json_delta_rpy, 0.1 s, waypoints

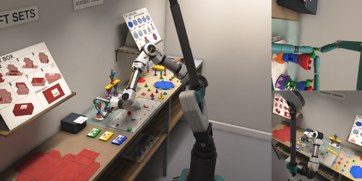R 728 123 104, 98 -1 -21, 19 -39 90, 20, tips 0 -17 166, 14 8 167, -14 8 167. Camera -229 1682 1002, 35 -84 -40, -92 -39 0

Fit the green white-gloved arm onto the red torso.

{"arm": {"position": {"x": 0.2, "y": 0.1, "z": -2.0}, "rotation": {"roll": 0.0, "pitch": 0.2, "yaw": 0.1}, "grip": 0.02, "thumb": {"thumb_x": 0.0, "thumb_y": 3.4, "thumb_z": -0.9}, "index": {"index_x": -1.9, "index_y": -2.9, "index_z": -1.6}, "middle": {"middle_x": 0.7, "middle_y": -1.9, "middle_z": -0.3}}}
